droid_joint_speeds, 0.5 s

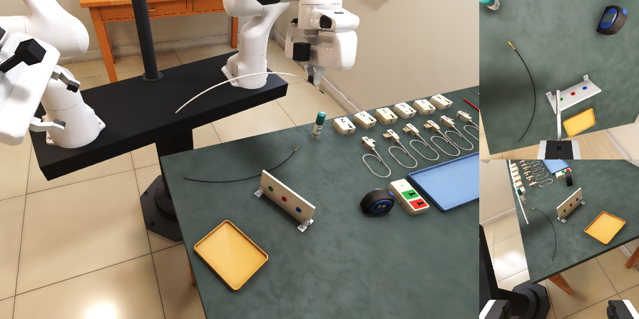R joints -18 -29 -3 150 59 71 82, 463 -359 316, 32 76 -57, 82 -52 -23, 80. L joints 10 -7 12 131 1 37 -75, 575 152 282, 30 -11 -95, 95 -10 31, 0. Camera 995 -358 650, -56 41 -72, 55 83 5

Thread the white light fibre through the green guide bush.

[0.00, 0.00, 0.00, 0.00, 0.00, 0.00, 0.00, 0.00, -0.08, 0.09, 0.12, -0.09, -0.09, -0.05, 1.47, 1.00]
